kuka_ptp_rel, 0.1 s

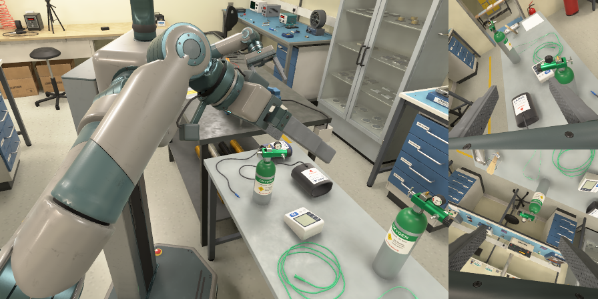R joints 32 82 19 140 -84 85 16, 451 -376 638, 75 25 -61, -49 83 -26, 128. L joints -20 64 40 126 112 -69 123, 450 375 454, 46 -71 -53, -89 -33 -32, 90. Torso joints 889. Base. Camera 358 -835 918, -7 82 -56, 99 11 4

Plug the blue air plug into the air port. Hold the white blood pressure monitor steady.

R: PTP_REL {A1 -0.21, A2 -0.08, A3 -2.34, A4 0.38, A5 -1.08, A6 -1.33, A7 -3.53}
L: PTP_REL {A1 -0.45, A2 1.00, A3 -2.88, A4 1.11, A5 -3.02, A6 1.20, A7 0.08}
L: GRIP(83.0)
